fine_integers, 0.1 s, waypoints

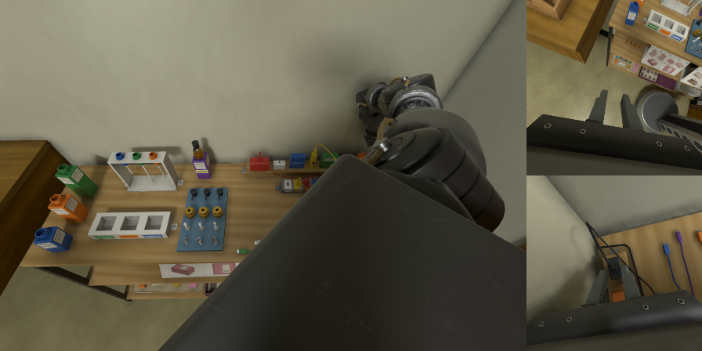R 175 -857 112, -36 -35 -86, -69 73 0, 25. L 455 534 357, 39 -30 -87, -60 -80 0, 25. Base. Head -48 53. Camera 100 -55 813, 40 -45 -80, -74 -67 0
17519,-85724,11187,9749,-24548,2669,2484,45461,53355,35747,27342,-9190,7269,2472,0,0,0,-8366,9269

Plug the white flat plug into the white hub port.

18110,-83920,14217,9721,-24598,2538,2484,45377,53338,35695,27362,-9202,7185,2472,16,-1,2,-8355,9268
